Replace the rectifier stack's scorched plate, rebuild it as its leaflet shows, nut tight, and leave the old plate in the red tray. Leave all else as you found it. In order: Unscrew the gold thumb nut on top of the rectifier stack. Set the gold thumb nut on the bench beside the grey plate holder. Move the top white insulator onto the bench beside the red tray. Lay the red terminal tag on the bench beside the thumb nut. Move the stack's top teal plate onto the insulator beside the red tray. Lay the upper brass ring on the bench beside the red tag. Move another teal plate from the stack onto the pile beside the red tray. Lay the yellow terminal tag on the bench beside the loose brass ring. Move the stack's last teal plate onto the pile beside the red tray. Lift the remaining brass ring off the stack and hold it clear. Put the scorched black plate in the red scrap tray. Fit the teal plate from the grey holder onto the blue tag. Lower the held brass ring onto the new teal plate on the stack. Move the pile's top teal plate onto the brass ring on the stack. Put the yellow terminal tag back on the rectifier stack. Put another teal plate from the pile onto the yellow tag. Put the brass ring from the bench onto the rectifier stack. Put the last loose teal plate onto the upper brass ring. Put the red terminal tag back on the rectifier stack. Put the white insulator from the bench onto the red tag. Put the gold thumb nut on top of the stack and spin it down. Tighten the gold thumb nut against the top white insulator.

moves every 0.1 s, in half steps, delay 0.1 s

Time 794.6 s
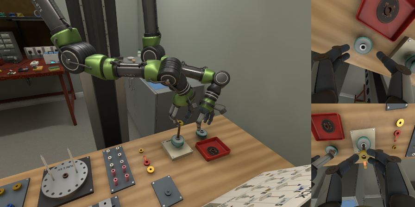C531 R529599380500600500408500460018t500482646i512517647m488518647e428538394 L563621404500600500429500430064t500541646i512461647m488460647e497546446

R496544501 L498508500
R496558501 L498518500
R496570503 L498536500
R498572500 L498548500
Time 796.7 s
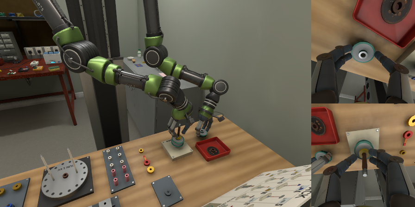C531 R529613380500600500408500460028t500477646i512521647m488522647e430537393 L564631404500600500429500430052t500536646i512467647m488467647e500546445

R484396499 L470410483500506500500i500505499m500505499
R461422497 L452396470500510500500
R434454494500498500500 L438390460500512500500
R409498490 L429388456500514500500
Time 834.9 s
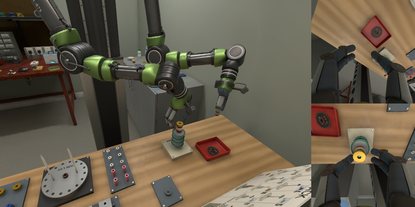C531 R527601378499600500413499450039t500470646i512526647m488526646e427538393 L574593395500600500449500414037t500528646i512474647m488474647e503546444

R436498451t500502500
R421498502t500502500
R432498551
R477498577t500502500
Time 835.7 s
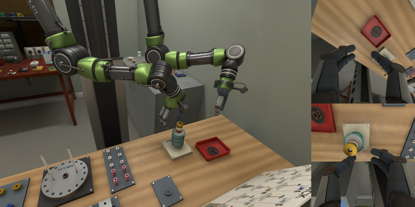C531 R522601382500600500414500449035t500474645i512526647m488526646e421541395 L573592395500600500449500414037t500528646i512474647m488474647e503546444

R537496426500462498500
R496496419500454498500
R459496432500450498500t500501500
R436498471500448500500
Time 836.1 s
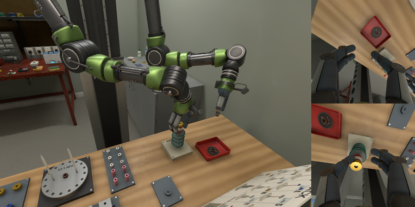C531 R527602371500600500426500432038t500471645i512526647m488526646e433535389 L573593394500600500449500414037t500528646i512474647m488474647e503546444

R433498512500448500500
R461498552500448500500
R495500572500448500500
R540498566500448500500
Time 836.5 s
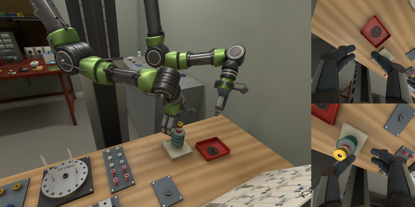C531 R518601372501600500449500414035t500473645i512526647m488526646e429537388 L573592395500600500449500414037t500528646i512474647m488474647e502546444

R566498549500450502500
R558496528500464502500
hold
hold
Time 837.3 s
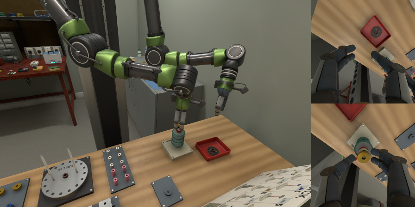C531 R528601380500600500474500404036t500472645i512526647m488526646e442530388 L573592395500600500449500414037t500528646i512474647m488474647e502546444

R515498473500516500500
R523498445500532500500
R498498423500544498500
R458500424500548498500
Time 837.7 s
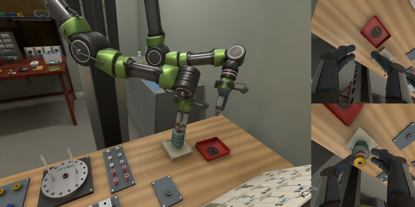C531 R531601375500600500464500407037t500472645i512526647m488526646e443528386 L573593395500600500449500414037t500528646i512474647m488474647e503546444

R422500461500536498500t500501500
R410500508500518500500t500503500
R436500552500490500500t500503500
R481500577500468502500
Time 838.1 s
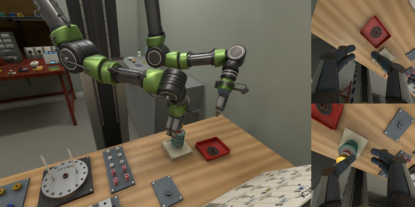C531 R521601369501600500448500415034t500475645i512526647m488526646e433534386 L573593394500600500449500414037t500528646i512474647m488474647e502546444

R533498571500454500500
R566498551500452500500t500498500
R558498528500464500500
hold
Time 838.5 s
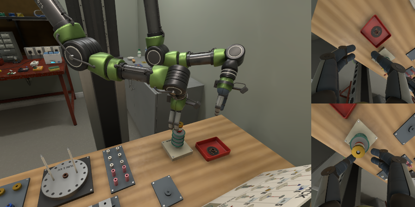C531 R525601379500600500468500405036t500473646i512526647m488526646e436533388 L573592395500600500449500414037t500528646i512474647m488474647e503546444

hold
hold
hold
hold
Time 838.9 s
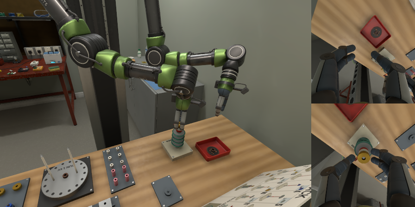C531 R528601380500600500474500403036t500473645i512526647m488526646e441530388 L573592395500600500449500414037t500528646i512474647m488474647e502546444

hold
Rt500504500i500496500m500496500
Rt500505500i500495500
Rm500496500
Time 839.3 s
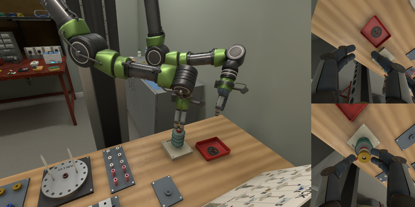C531 R528601380500600500474500403033t500474645i512525647m488525646e442530388 L573593395500600500449500414037t500528646i512474647m488474647e503546444

Rt500505500i500495500m500496500
Rt500505500i500495500m500496500
Rt500505500i500495500m500496500
Rt500499500i500500499m500496500
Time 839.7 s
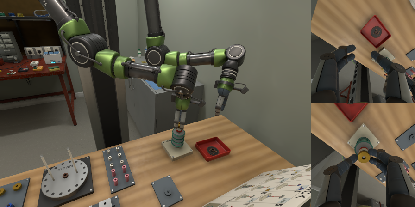C531 R528601380500600500474500403024t500479646i512520647m488520646e441530388 L573592395500600500449500414037t500528646i512474647m488474647e502546444

Rt500499500i500500499m500499501
Rt500513495i500489496m500491497
Rt500525489i500480493m500482493
R498498502500506500500t500525488i500480493m500482492
R498498500500536500500
R498496500500572500500t500522490
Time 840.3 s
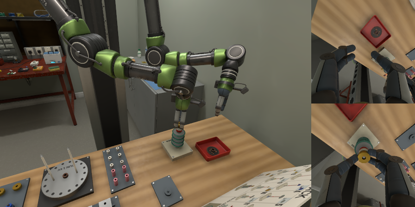C531 R528601380500600500473500404019t500482645i512519646m488518646e441530388 L573593395500600500449500414037t500528646i512474647m488474647e503546444

R498496498500598500500i500480493
R498496498500610500500
R498496498500614498500t500524489i500479492m500482493
R498496498500616498500t500527487i500477491m500480492
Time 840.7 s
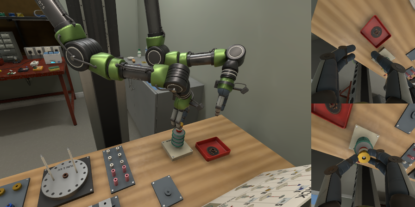C531 R528601380499600500433499425019t500482644i512519646m488517646e434535391 L573593395500600500449500414037t500528646i512474647m488474647e503546444

R498496498500616498500t500530484i500475489m500478490
R498496498499610496500t500531483i500473488m500477489
R500496500499580496500i500474488
R498496500499546496500
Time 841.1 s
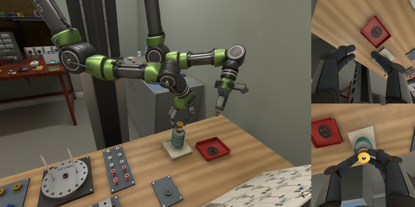C531 R528601380498600500402499480018t500482644i512518646m488517646e427538395 L573593395500600500449500414037t500528646i512474647m488474647e503546444

hold
Rt500526487i500477490m500481492
Rt500524489i500479492m500483493
Rt500523490i500480492m500484494
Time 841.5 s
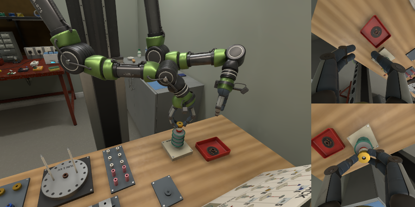C531 R529601380500600500400500500018t500482644i512518646m488517646e426539396 L573592395500600500449500414037t500528646i512474647m488474647e503546444

Rt500522490
R498496500
hold
R496494501
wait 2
Rt500526488i500478491m500482493
Rt500528486i500475489m500479491
Rt500531483i500473487m500477489
hold
Rt500517493i500486495m500488496
R496492501t500499500i500500501m500500501
Rt500498500i500502500m500502500
R496492501t500498500i500503500m500503500
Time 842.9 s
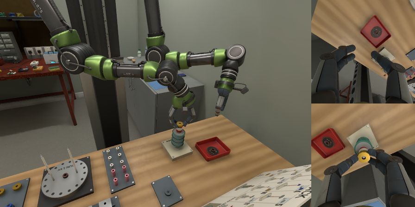C531 R528601380500600500400500500020t500481645i512519646m488517646e426539396 L573593395500600500449500414037t500528646i512474647m488474647e503546444

R496494501500478500500t500497499i500503499m500503499
R496498501500438502500t500495500i500505500m500507500
R496502501500402502500t500493500i500505500
R498502502500378500500t500496501
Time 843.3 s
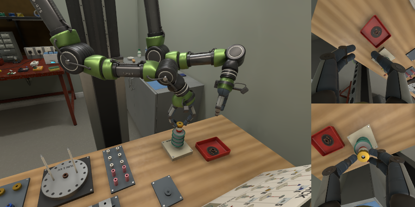C531 R528600380499600500401499489028t500477644i512522646m488521646e426539396 L573592395500600500449500414037t500528646i512474647m488474647e503546444

R498500502502386498500
R501498504503422495500
Rm500501500
R498498502502484498500
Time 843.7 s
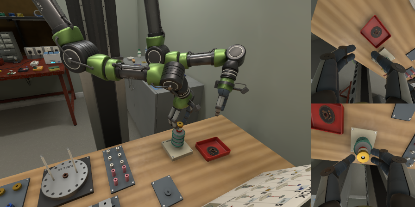C531 R528601380499600499424499435036t500473645i512526646m488526647e432536392 L573593395500600500449500414037t500528646i512474647m488474647e503546444

hold
hold
hold
Rt500503500i500497500m500497500
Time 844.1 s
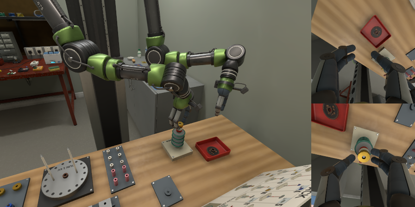C531 R528601380500600500429500429036t500473645i512526646m488526647e433535391 L573592395500600500449500414037t500528646i512474647m488474647e503546444

Rt500505500i500495500m500495500
hold
Rt500505500i500495500m500495500
Rt500505500i500495500m500495500
Rt500505500i500495500m500495500
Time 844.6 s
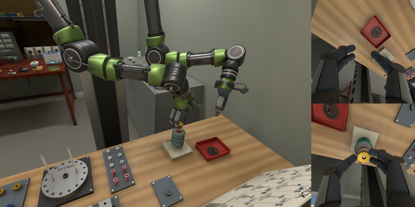C531 R528601380500600500429500429027t500478645i512521646m488522647e433535391 L573593395500600500449500414037t500528646i512474647m488474647e503546444

Rt500499500i500501500m500495500
Rt500505499i500496499m500497499
Rt500518493i500486495m500487495
Rt500529486i500477491m500479491
R498498500500504500500t500524488i500481492m500482492
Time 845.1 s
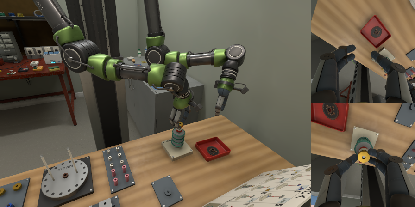C531 R528601380500600500429500429021t500480646i512519647m488518647e433535391 L573593395500600500449500414037t500528646i512474647m488474647e503546444

R498498500500526500500i500480493m500482493
R496498499498554500500i500480492
R496498499500578500500t500523489
R498498498500588500500t500525488i500478491m500481492
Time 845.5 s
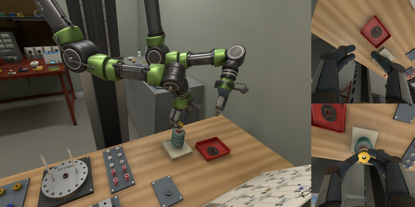C531 R528601380500600500421500438019t500482645i512519646m488517646e431536392 L573593395500600500449500414037t500528646i512474647m488474647e503546444

R498498498500592500500t500529485i500476490m500479491
R498498498500590498500t500532483i500474489m500476489
R496498501500568498500t500532482i500475489m500474488
R497498505i500478490
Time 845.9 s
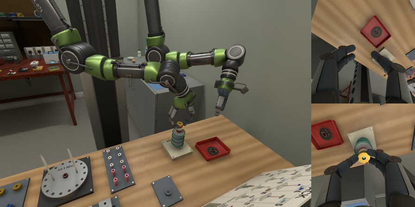C531 R528601379499600500401499483018t500482644i512515646m488518646e427538395 L573593395500600500449500414037t500528646i512474647m488474647e503546444

R497498507500518498500t500531483i500480491m500471487
hold
hold
hold
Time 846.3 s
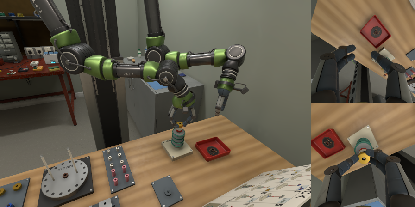C531 R528601379500600500400500499017t500482644i512514646m488519646e426539396 L573593395500600500449500414037t500528646i512474647m488474647e503546444

hold
Rt500518493i500489496m500483494
R495496507t500502500i500499500m500498500
R495494507t500499500i500501500m500501500
R497492507t500498500i500502500m500502500
R497480505t500497499i500503499m500503499
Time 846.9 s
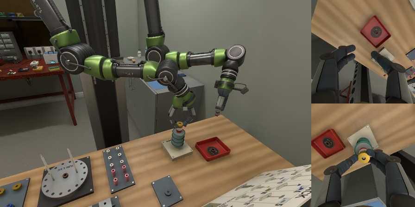C531 R528601379500600500400500500022t500480645i512516646m488521647e426539396 L573593395500600500449500414037t500528646i512474647m488474647e503546444

R494462503t500493500i500509500m500507500
R482440499t500485500i500517499m500511500
R464424492t500489501i500516500
R434426482i500510500
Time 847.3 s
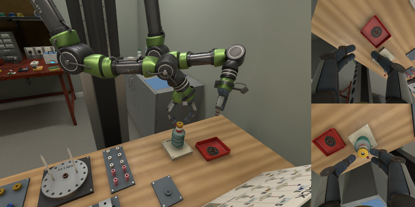C531 R527594380500600500400500500040t500470645i512527646m488528647e425540396 L573593395500600500449500414037t500528646i512474647m488474647e503546444

R406436476i500503501
R387448472t500499500
R383454472
R400464477i500499500
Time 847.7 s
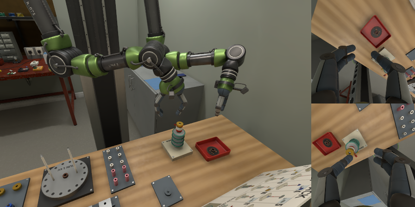C531 R513584376500600500400500501049t500466645i512534647m488532647e414543397 L573593395500600500449500414037t500528646i512474647m488474647e503546444

R424472483
R455484490
hold
hold
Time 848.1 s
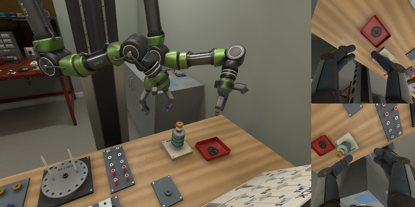C531 R502580373500600500400500500050t500466645i512533647m488533647e404545399 L573592395500600500449500414037t500528646i512474647m488474647e503546444

R496498501
hold
hold
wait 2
R496502501
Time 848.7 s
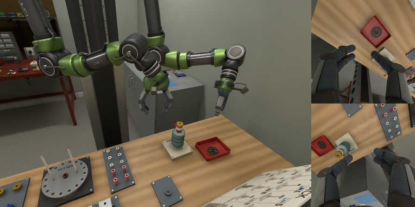C531 R501580373500600500400500500050t500466645i512533647m488533647e404545399 L573592395500600500449500414037t500528646i512474647m488474647e503546444

hold
hold
hold
hold
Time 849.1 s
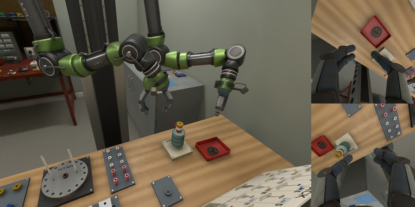C531 R501580373500600500400500500050t500466645i512533647m488533647e404545399 L573593395500600500449500414037t500528646i512474647m488474647e503546444

hold
hold
hold
hold
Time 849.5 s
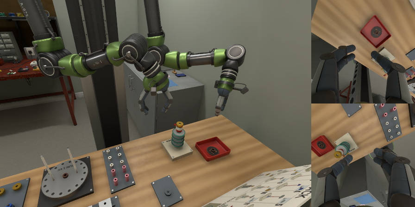C531 R501580373500600500400500500050t500466645i512533647m488533647e404545399 L573592395500600500449500414037t500528646i512474647m488474647e503546444

hold
hold
hold
hold
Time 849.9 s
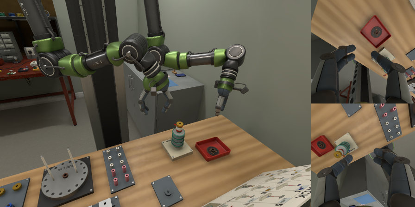C531 R501580373500600500400500500050t500466645i512533647m488533647e404545399 L573592395500600500449500414037t500528646i512474647m488474647e503546444

done
